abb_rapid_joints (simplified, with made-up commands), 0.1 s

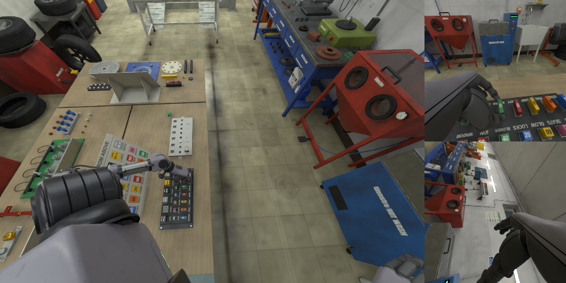R joints -11 52 135 154 46 -163, 509 -376 1270, 72 -62 -30, 67 53 52, 96, tips 15 -12 123, 26 105 124, 5 106 125, -16 106 122, -40 102 103. L joints -39 39 110 79 -47 -27, 187 297 911, -30 -44 -84, -90 43 10, 13, tips 14 -27 124, 22 -65 126, 5 -45 62, -12 -43 56, -28 -40 51. Torso joints 667. Base. Camera 201 51 1763, 31 38 -87, 78 -63 0
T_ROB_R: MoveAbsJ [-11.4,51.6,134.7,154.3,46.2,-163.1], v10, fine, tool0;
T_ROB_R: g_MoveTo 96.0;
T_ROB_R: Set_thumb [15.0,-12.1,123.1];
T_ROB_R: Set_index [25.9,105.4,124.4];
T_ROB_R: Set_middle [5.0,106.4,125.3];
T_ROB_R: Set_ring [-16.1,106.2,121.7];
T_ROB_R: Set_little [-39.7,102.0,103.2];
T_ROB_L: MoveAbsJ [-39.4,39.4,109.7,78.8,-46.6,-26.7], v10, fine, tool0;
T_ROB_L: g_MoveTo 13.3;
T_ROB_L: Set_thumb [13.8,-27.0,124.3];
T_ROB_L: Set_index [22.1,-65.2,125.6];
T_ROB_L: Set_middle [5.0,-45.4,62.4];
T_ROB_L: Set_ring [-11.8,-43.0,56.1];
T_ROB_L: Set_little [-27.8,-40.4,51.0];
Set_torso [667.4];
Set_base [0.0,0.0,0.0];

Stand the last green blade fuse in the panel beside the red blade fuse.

T_ROB_R: MoveAbsJ [-11.4,51.7,134.8,154.3,46.3,-163.0], v10, fine, tool0;
T_ROB_R: Set_thumb [15.0,-12.0,123.1];
T_ROB_R: Set_ring [-16.1,106.2,121.8];
T_ROB_L: MoveAbsJ [-39.0,38.4,108.8,78.5,-46.9,-27.4], v40, fine, tool0;
T_ROB_L: g_MoveTo 0.0;
T_ROB_L: Set_thumb [16.3,-39.1,121.3];
T_ROB_L: Set_index [21.1,-53.6,122.7];
T_ROB_L: Set_middle [5.0,-45.0,62.7];
T_ROB_L: Set_ring [-11.7,-42.8,56.6];
T_ROB_L: Set_little [-27.6,-40.5,51.0];
Set_base [0.1,0.0,0.0];
